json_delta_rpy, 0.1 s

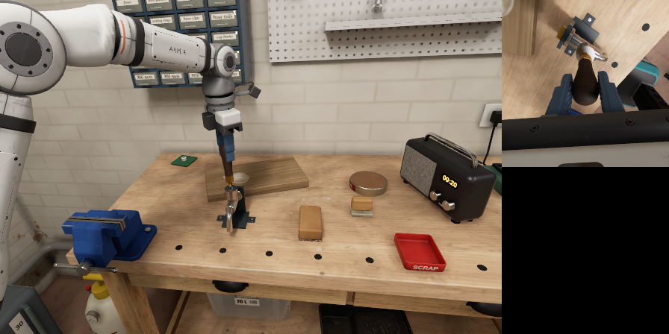R 503 -359 226, 0 0 -100, -91 -42 0, 29. Camera -171 -385 550, 88 -4 -48, -8 -99 -6

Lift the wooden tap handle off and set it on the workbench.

{"arm": {"position": {"x": -1.7, "y": 10.5, "z": 4.3}, "rotation": {"roll": 0.0, "pitch": 0.0, "yaw": -5.5}, "grip": 0.18}}
